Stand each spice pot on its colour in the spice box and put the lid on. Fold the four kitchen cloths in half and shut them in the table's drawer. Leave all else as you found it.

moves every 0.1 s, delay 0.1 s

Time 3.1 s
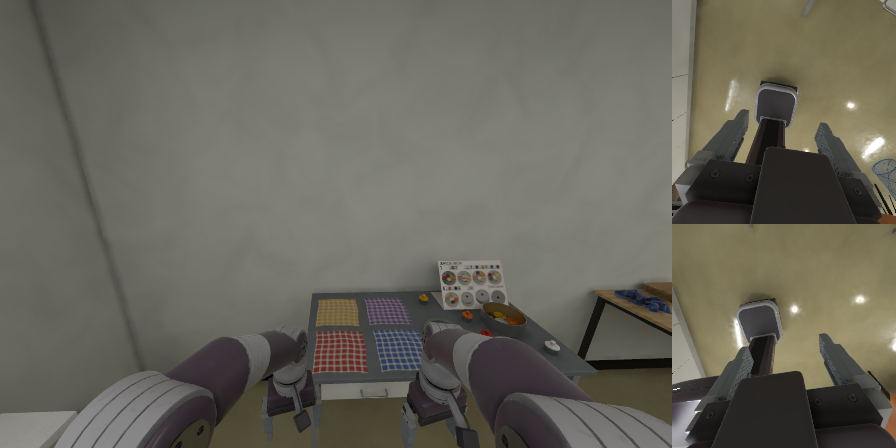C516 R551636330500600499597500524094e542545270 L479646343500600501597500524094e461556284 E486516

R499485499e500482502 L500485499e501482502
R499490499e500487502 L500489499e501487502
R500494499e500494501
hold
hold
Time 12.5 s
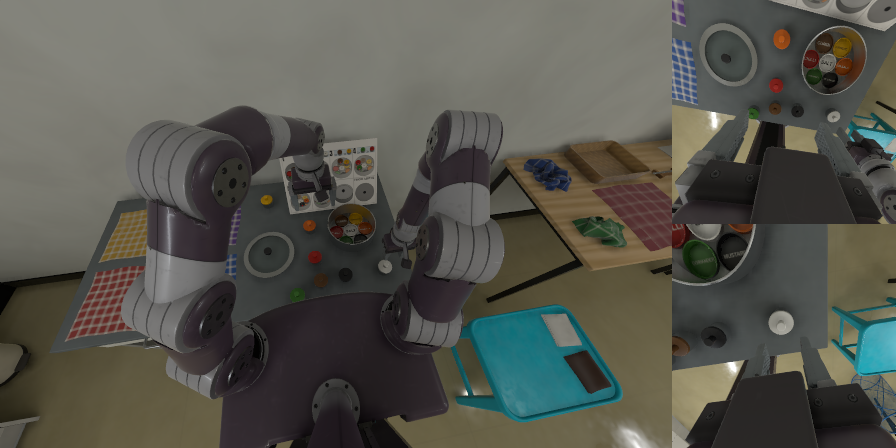C558 R553684331500600500598500517044e552558324 L487633350500600501598500517094e466543293 E490558

hold
hold
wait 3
R499498498
hold
hold
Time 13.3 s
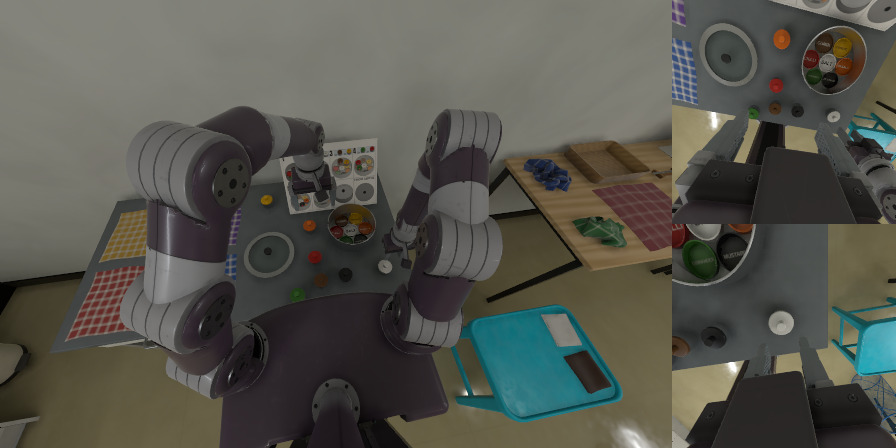C558 R553684331500600500598500517042e551558324 L487633350500600500598500517094e466543293 E490558

hold
R499505499
R499513499
R498521499
R498527499501500500496
R498531498
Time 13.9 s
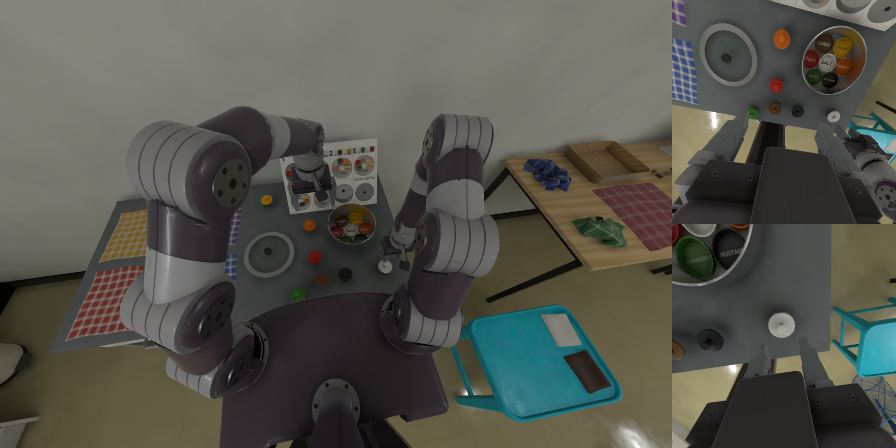C558 R552691331500600500598500517042e552566330 L487633351500600501598500517094e466543293 E490558

R498532498
R498529498
R498524497
R498517498
R499512498
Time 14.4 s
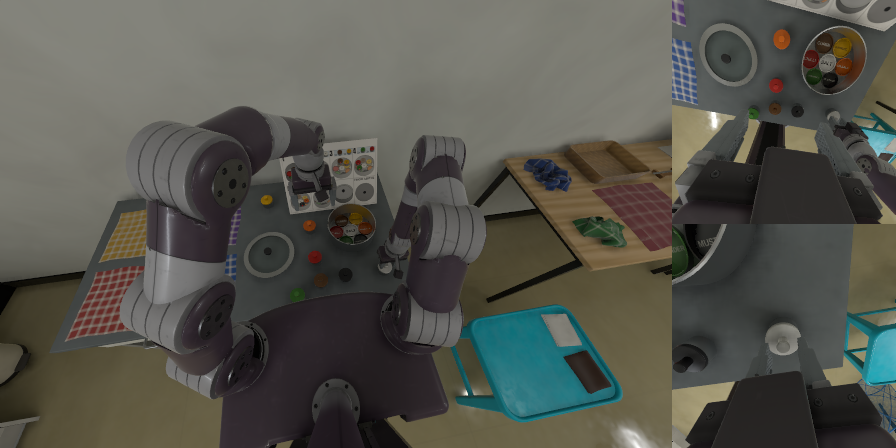C558 R551706331500600500598500517038e552580337 L487633350500600501598500517094e466543293 E490558

R499506499
hold
hold
hold
R500499499500500500493
hold
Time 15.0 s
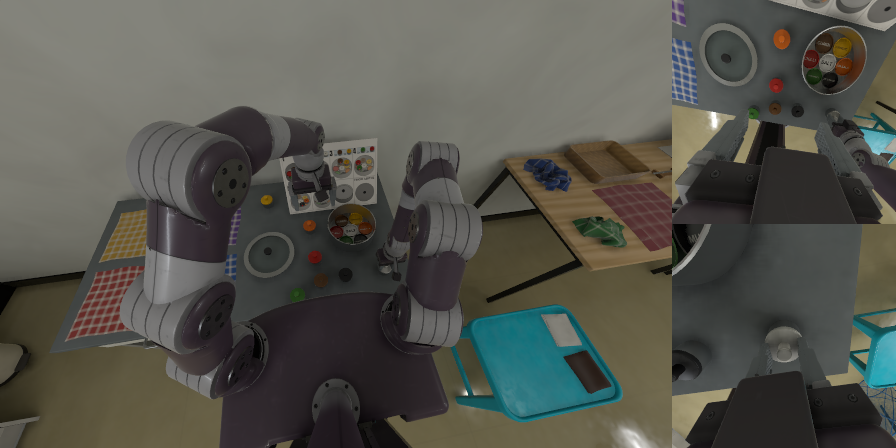C558 R551709331500600500598500517038e552582338 L487633350500600501598500517094e466543293 E490558

R499499499500500500493
hold
R499499499500500500493
hold
R500499499500500500493
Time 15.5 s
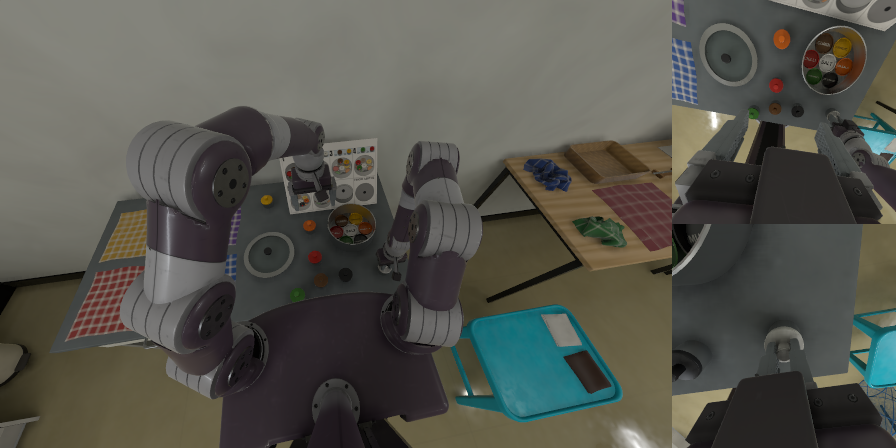C558 R551709331500600500599500517019e552582338 L487633350500600501598500517094e466543293 E490558

hold
R500499500500500499493
hold
hold
hold
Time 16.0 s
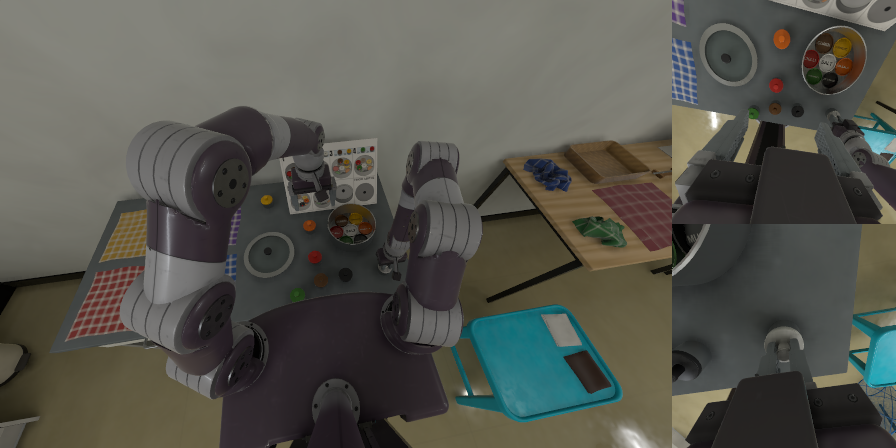C558 R551709331500600500599500517018e552582338 L487633350500600501598500517094e466543293 E490558

R499491499
R499482499
R499470498
R499462498
R499457499
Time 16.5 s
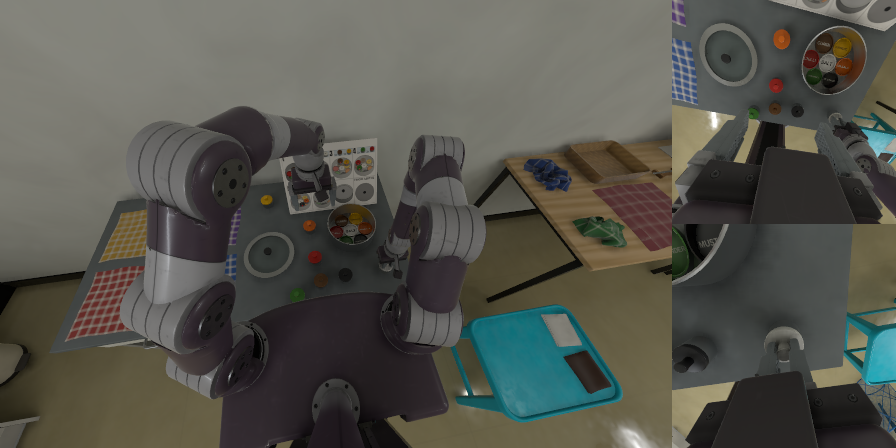C558 R551700330500600500598500517018e551571332 L487633350500600500598500517094e466543293 E490558

R498458501
R492467510e492470485 Le500501500
R485478520500500501500e486483493
R478489529e482494500
R475494535e480502503
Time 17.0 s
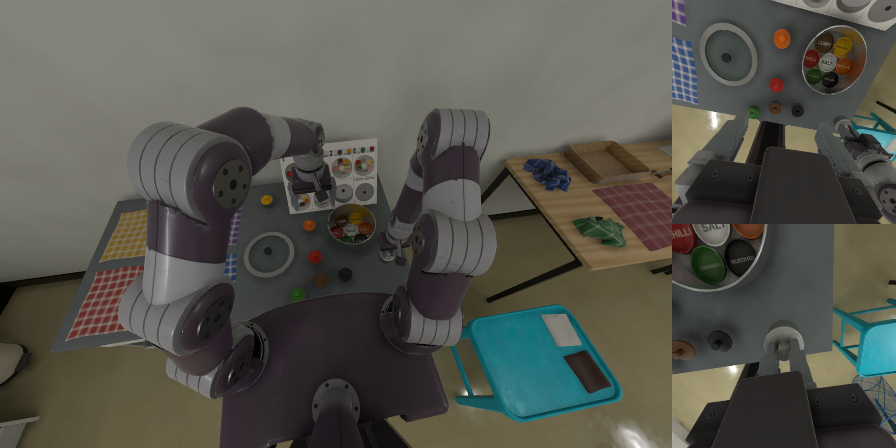C558 R547684336500600500599500517018e546557326 L487633351500600500598500517094e466543294 E490558

R473496537
R472497536
R472498536
R473498536
R473498536
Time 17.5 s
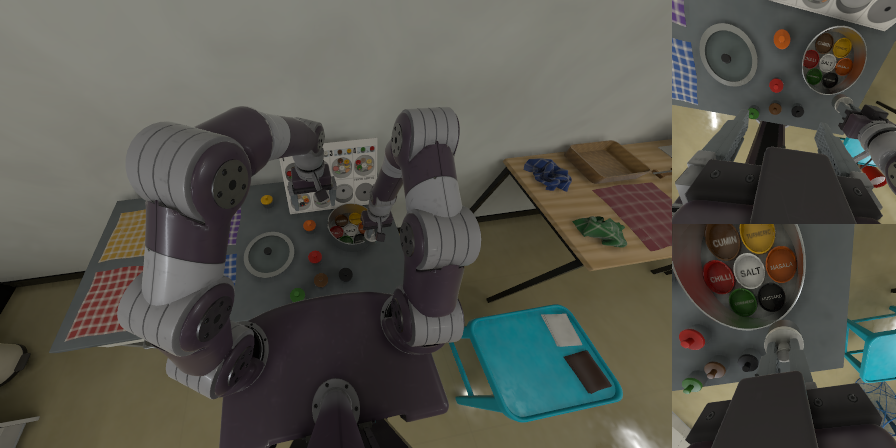C558 R534682355500600500599500517018e536561330 L487632350500600501598500517094e466543293 E490558

R473498536
R474500534
R476503531
R483511522
R491518511
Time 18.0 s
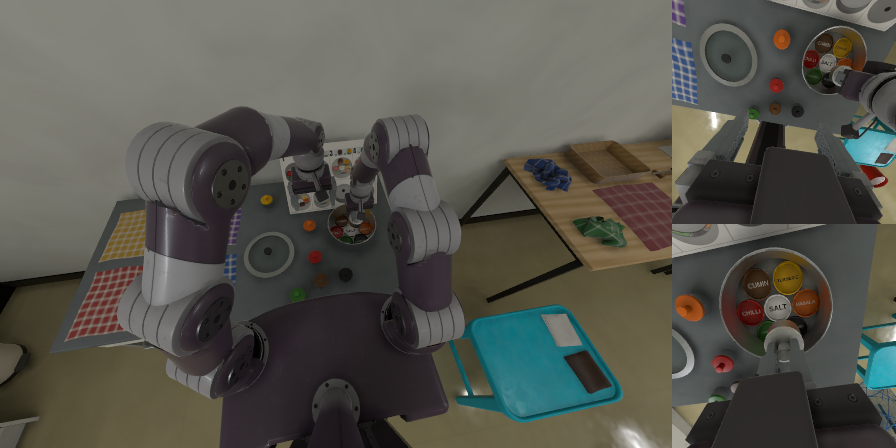C558 R521683373501600500599500517018e529569336 L487632350500600501598500517094e466543293 E490558

R497520503
R500516500
R500509499
hold
hold
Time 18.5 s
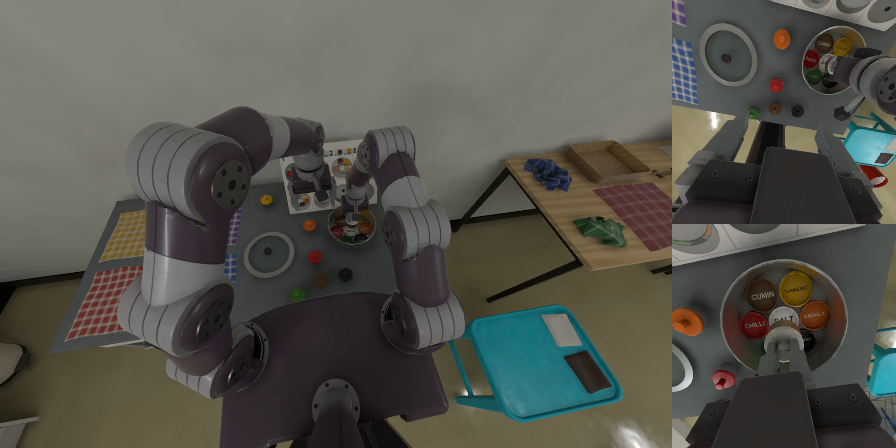C558 R520691375500600500599500517018e528575339 L487632350500600501598500517094e466543293 E490558

hold
R500502500
R500507500
R500513500
R501517500
R501519501
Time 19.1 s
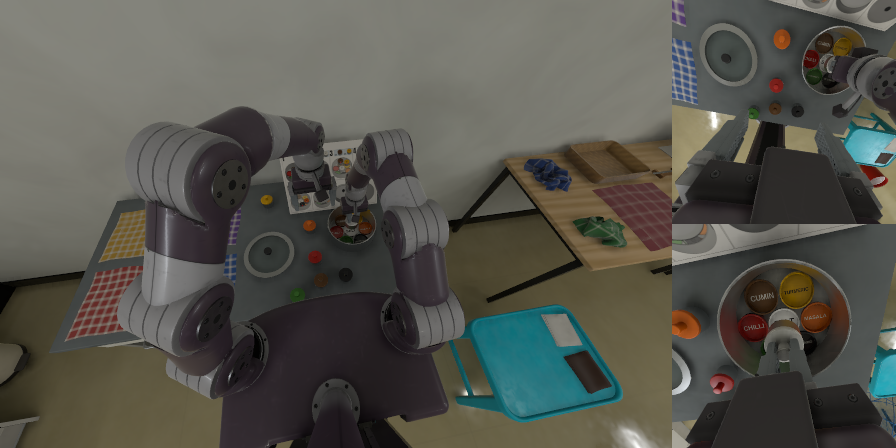C558 R520696375500600500599500517018e528580341 L487632350500600501598500517094e466543293 E490558

R500520500
R500519499
R500515499
R500511499
R500508499
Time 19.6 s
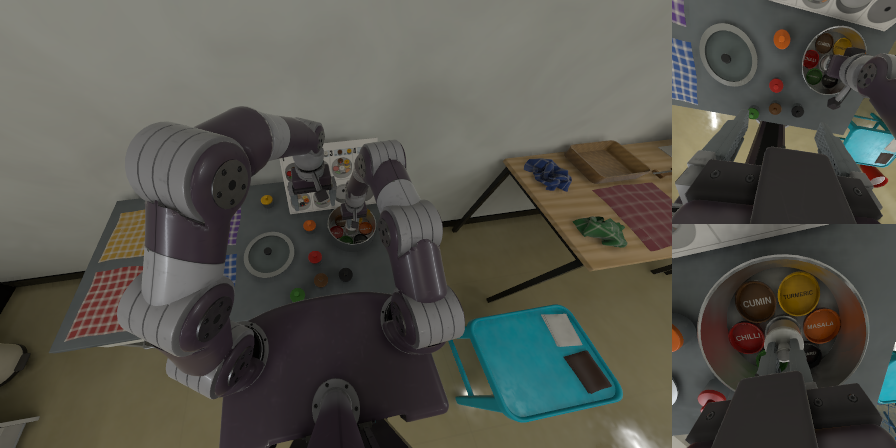C558 R520706376500600500599500517018e528588343 L487632350500600501598500517094e466543293 E490558

hold
R500500499
hold
hold
R499499499500500500516
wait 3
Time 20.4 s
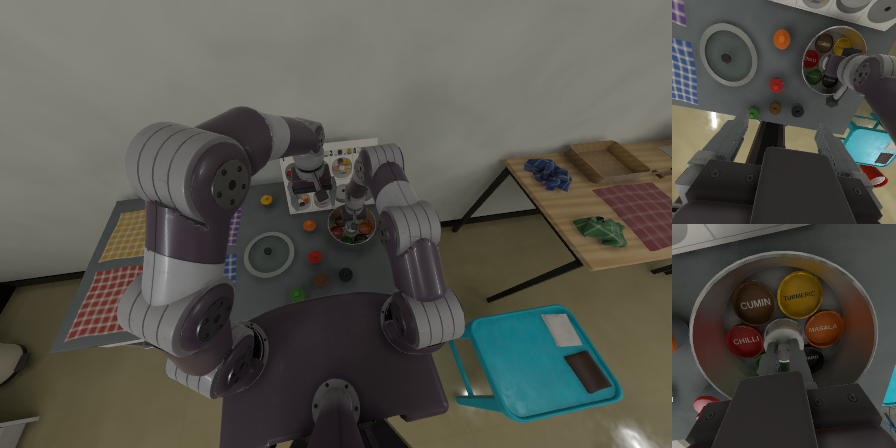C558 R520707376500600500599500517018e527589344 L487632350500600500598500517094e466543293 E490558

hold
hold
hold
R500499499
R500491499
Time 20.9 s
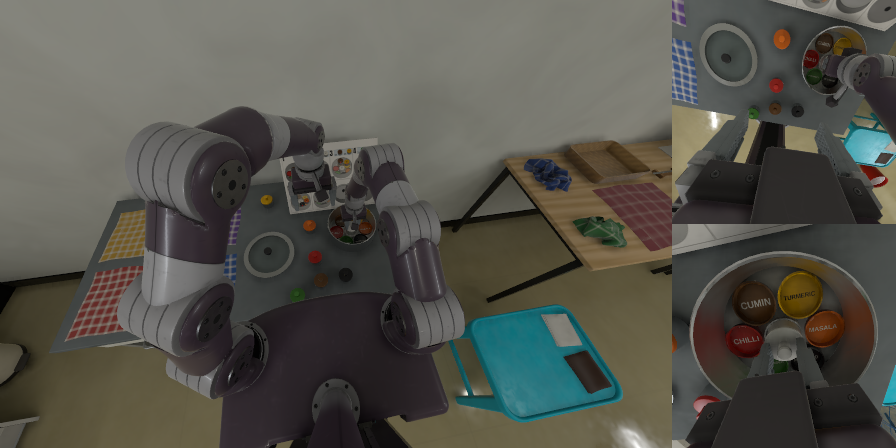C558 R520707376500600500599500517034e527589344 L487632350500600501598500517094e466543293 E490558

R500478499
R500467499
R500464499
R500472499
R500486499
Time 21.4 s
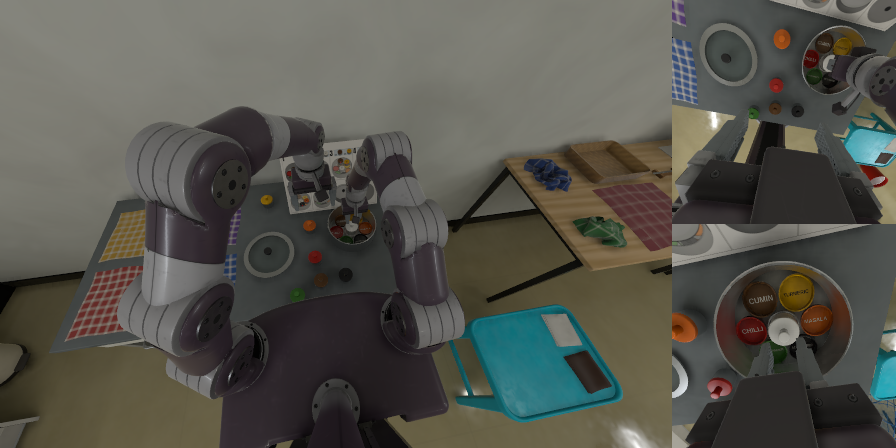C558 R520693376500600501599500517034e528577340 L487632350500600500598500517094e466543293 E490558

R499496499
hold
hold
R497499494 L493502502501500500500
R494499487e498499498 L485506507502501500493e496499507
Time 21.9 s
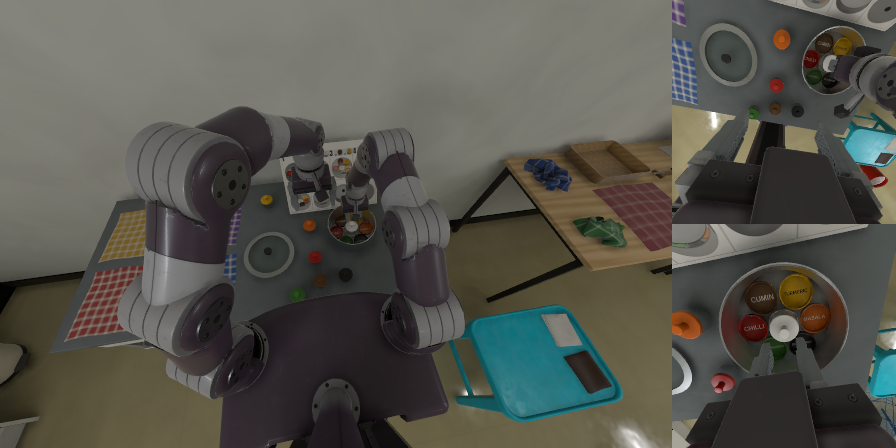C558 R520692375500600500599500517034e528576339 L486633351500600501598500517094e465543293 E490558

R490499481e492494495 L476511513503501500500e497500506
R487499477e494496496 L470514518504501501493e491504512
R486500473 L465516520505501501500
R485499472 L464517521506501501495
R485499471 L463518521506501501500
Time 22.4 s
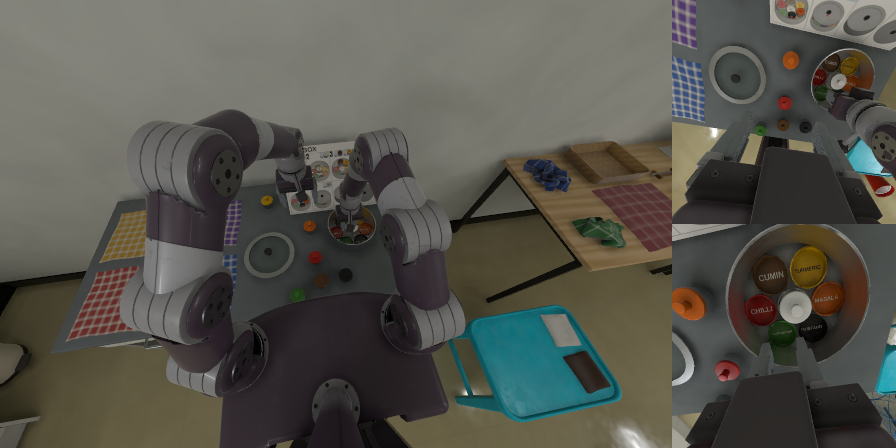C558 R514694363500600501599500517034e523573335 L471642360500600508599499515078e460547299 E490558

R485499471 L463517521506501501495
R485499471 L464517522506501501500
R485499472 L464517522506502502495
R485499471 L464517522506502502500
R485499471 L465517522506501501495
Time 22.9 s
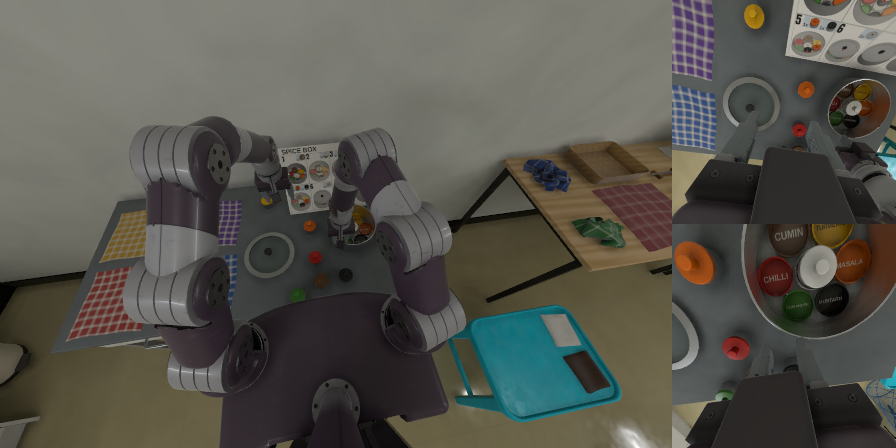C558 R506694349500600501599499517034e515570328 L452651372498599517599500513068e452553307 E490558

R485499471 L467519522506501501500
R485500471 L469521523506501501495
R485500472 L473523525507500501500
R485500471 L476526527507500502495
R485499471 L481528527507500502500
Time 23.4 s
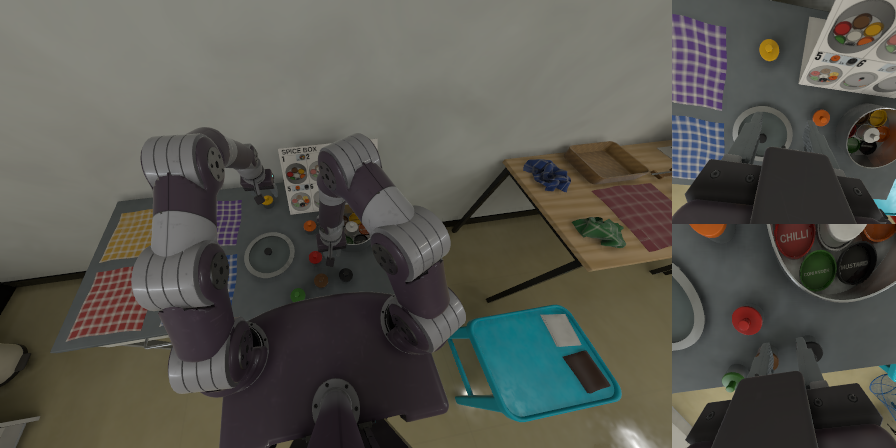C558 R498694334500600501599499517034e507569321 L437663386497596526599500511053e445564317 E490558

R486499471499500501503 L483530528507500501496
R486500472 L485530528508500501500
R487502473 L485531528508500501494
R488506478500500500500 L485531528507500501500
R491511483 L485530528507500501497
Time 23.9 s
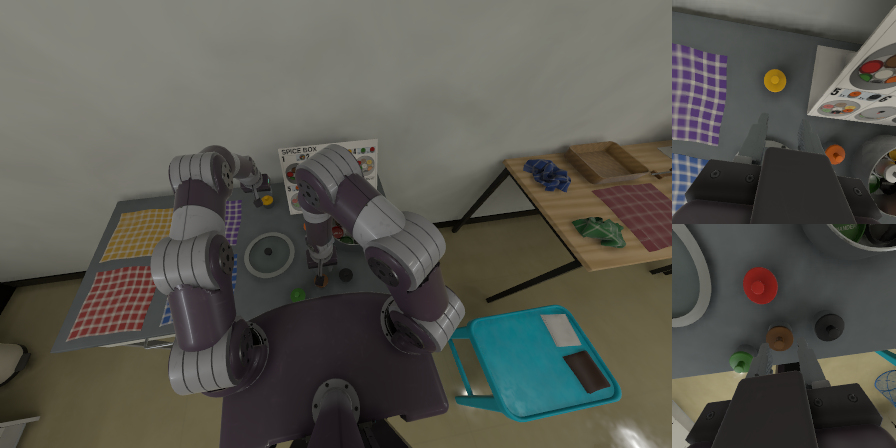C558 R491695321500600500599500517037e499569313 L428679401496593537599500511043e440583326 E490558

R493517489 L487527526507500501500
R496522493e497523494 L489523522506500501500e496523506
R499523497 L492517516505500501500
R501521499e504523497 L495512511e497514504
R501516500e504518498 L498505506
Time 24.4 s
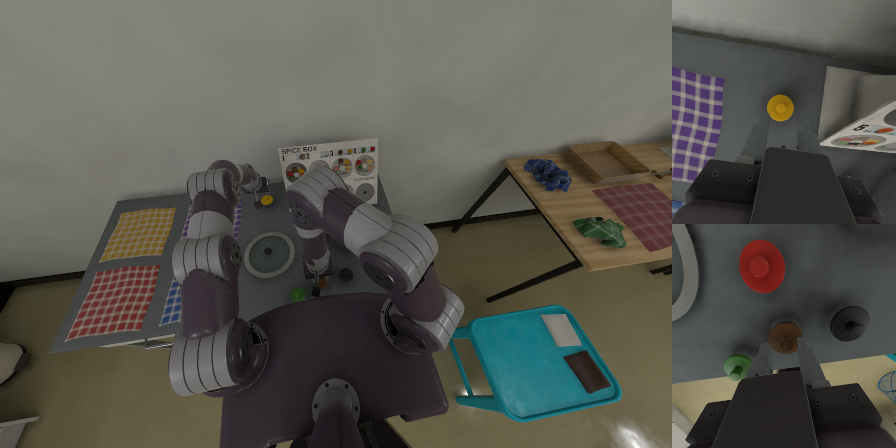C558 R489706317500600500599500517037e496579312 L422690411495590544599500511040e437597331 E490558

R501511499
R500505499 L501499499501500500500
hold
L501499499
hold
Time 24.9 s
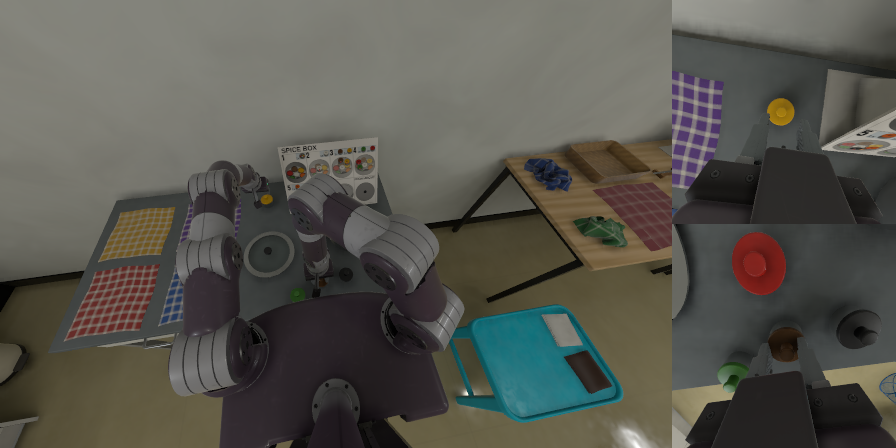C558 R489708317500600500599500517037e496581311 L422690412495589545599500511040e436596332 E490558

hold
hold
R502500500 L502498499
L502497499
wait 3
R501499499500500500493
hold
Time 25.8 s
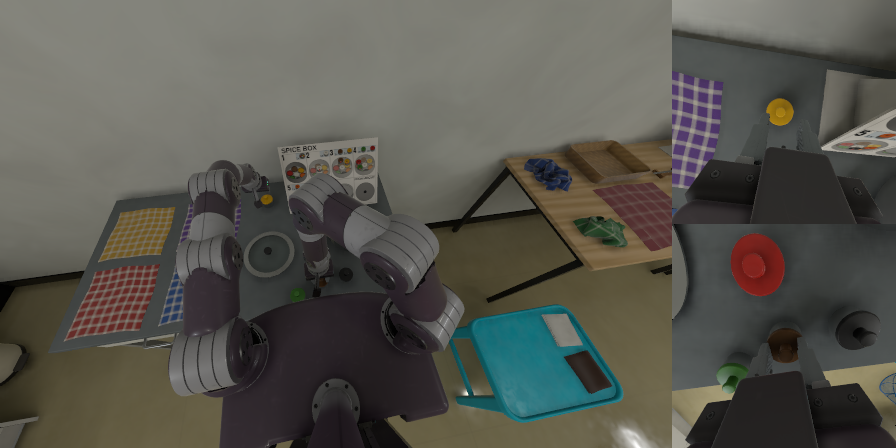C558 R489708317500600500599500517037e496582312 L422689412495589545599500511040e436596332 E490558

R501499500500500500493
hold
R501499499500500500493
hold
R500500499500500500493
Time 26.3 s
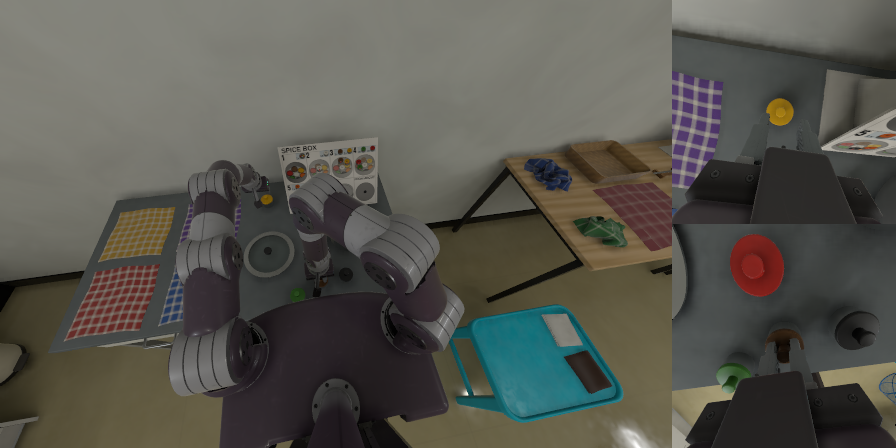C558 R490708317500600500599500517018e496581312 L422689412495589545599500511040e436596331 E490558

hold
R500499500500500500493
hold
hold
hold
R501491499
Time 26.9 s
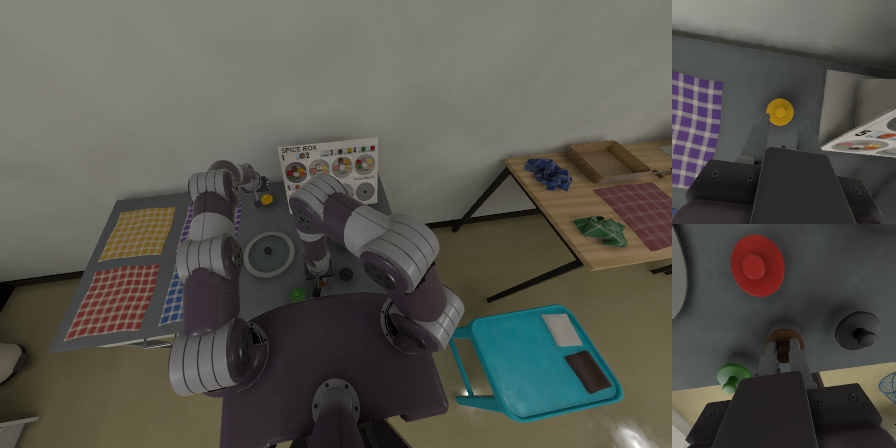C558 R489708318500600500599500517018e496582312 L422689412495589545599500511040e437596331 E490558

R501481498
R501469499
R501461499
R501457500
R501457503
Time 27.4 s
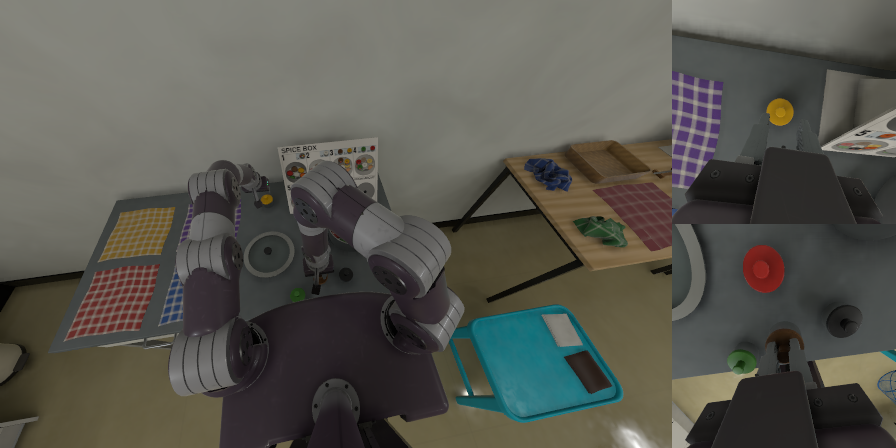C558 R490694317500600500599500517018e501566307 L422689412495589545599500511040e436596331 E490558

R505468513500498500500
R509480525500497500500
R512490537500496499500
R513496543500495499500
R514498545501495500500
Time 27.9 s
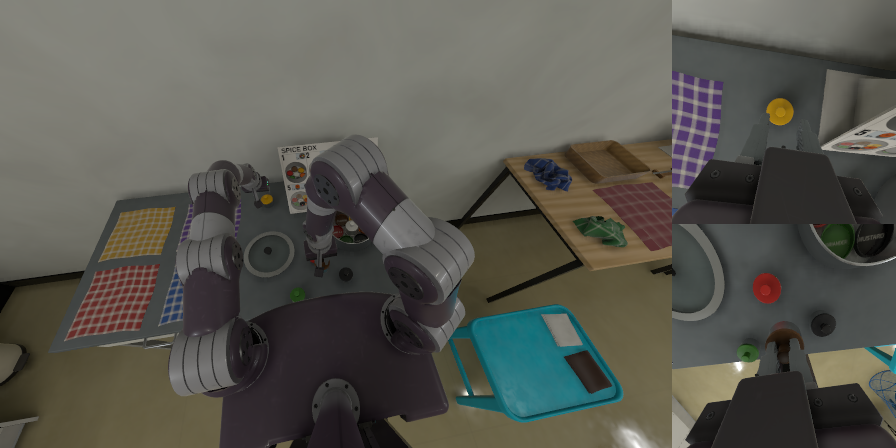C558 R493682330500600499598500522018e510560312 L422689412495589545599500511040e436596332 E490558

R514499544501495500500
R514498544501495499500 L501498498
R514498544501495499500
R515499544501495500500
R515499545501495500500
